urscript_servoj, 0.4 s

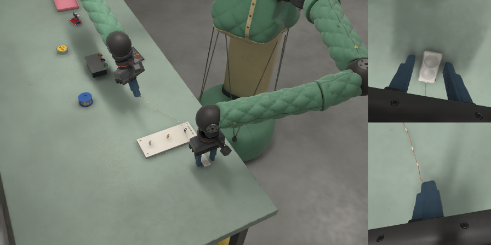R joints 96 50 -102 110 -81 63 -25, 752 -160 863, 6 33 -94, 99 -15 1, 0. L joints 91 40 -100 90 90 -80 -72, 863 201 814, 0 0 -100, 84 -55 0, 45. Torso joints 558. Camera 1602 509 1876, -59 -32 -74, -50 87 3
servoj([1.6782, 0.8740, -1.7867, 1.9136, -1.4202, 1.0973, -0.4338]) # right
rq_move(255) # right
servoj([1.5894, 0.6902, -1.7419, 1.5782, 1.5709, -1.4050, -1.2603]) # left
rq_move(152) # left
set_torso([0.558])

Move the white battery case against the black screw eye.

servoj([1.5900, 0.6906, -1.7417, 1.5786, 1.5717, -1.4064, -1.2605]) # left
rq_move(205) # left
